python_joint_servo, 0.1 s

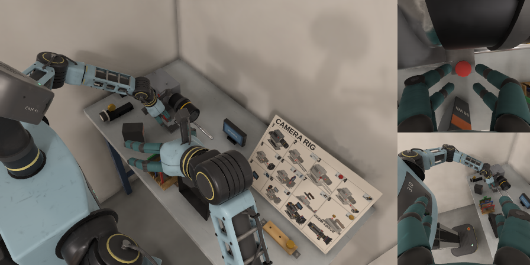R joints 46 60 0 138 128 -81 95, 282 -106 587, 4 84 -54, 96 -18 -22, 112, tips 19 -66 131, 19 66 131, -19 66 131, -19 -66 131. L joints 62 54 -93 81 -114 47 -58, 546 318 105, 31 -3 -95, -10 -100 0, 36, tips 19 26 131, 19 -27 131, -19 -24 131, -19 24 131. Torso joints 920. Base. Camera 89 -449 1113, 41 47 -78, 76 -65 0
right.servo_j([0.803, 1.039, -0.006, 2.414, 2.241, -1.415, 1.660])
right.gripper.move(0.112)
right.move_thumb(0.019, -0.066, 0.131)
right.move_index(0.019, 0.066, 0.131)
right.move_middle(-0.019, 0.066, 0.131)
right.move_ring(-0.019, -0.066, 0.131)
left.servo_j([1.089, 0.937, -1.626, 1.419, -1.996, 0.815, -1.008])
left.gripper.move(0.036)
left.move_thumb(0.019, 0.026, 0.131)
left.move_index(0.019, -0.027, 0.131)
left.move_middle(-0.019, -0.024, 0.131)
left.move_ring(-0.019, 0.024, 0.131)
torso.move(0.920)
base.move(0.000, 0.000, 0.000)

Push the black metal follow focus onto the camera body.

left.servo_j([1.099, 0.952, -1.623, 1.445, -1.996, 0.830, -1.003])
left.gripper.move(0.040)
left.move_thumb(0.019, 0.032, 0.131)
left.move_index(0.019, -0.032, 0.131)
left.move_middle(-0.019, -0.032, 0.131)
left.move_ring(-0.019, 0.032, 0.131)
base.move(0.000, 0.000, 0.001)
